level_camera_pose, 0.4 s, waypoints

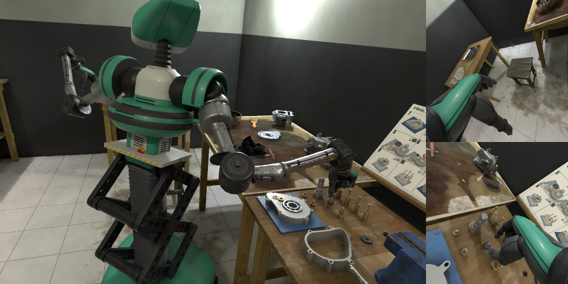R 464 510 805, 0 100 0, 69 0 72, 14, tips 15 26 124, 15 67 126, 6 43 74, -10 40 66, -21 39 60. L -676 354 1496, 0 100 0, -50 0 -86, 96, tips 15 12 123, 21 -106 124, 4 -106 125, -13 -107 122, -28 -104 102. Base. Camera 581, 2 39 92, 100 -6 0
R616627451500600500569500572014t500500500i500500500m500500500r500500500l500500500 L331588624500600500450500414096t500500500i500500500m500500500r500500500l500500500 B500500500

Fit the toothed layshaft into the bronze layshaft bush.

R616637451501600500570499572015
